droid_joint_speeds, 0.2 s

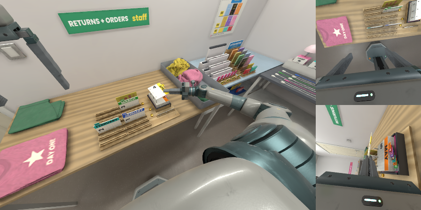R joints 10 66 -26 97 -26 35 -10, 614 -353 956, 60 78 -15, -4 -16 -99, 2. L joints 122 37 -85 112 -56 102 -100, 461 153 1280, 0 0 -100, 0 -100 0, 128. Torso joints 741. Base. Camera 124 -38 1464, 59 -31 -75, -46 -89 0

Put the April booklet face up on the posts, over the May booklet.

[-0.04, -0.08, 0.01, -0.08, 0.00, 0.02, -0.07, 1.00, 0.00, 0.00, 0.00, 0.00, 0.00, 0.00, 0.00, 0.00, 0.000, 0.000, 0.000, 0.00]
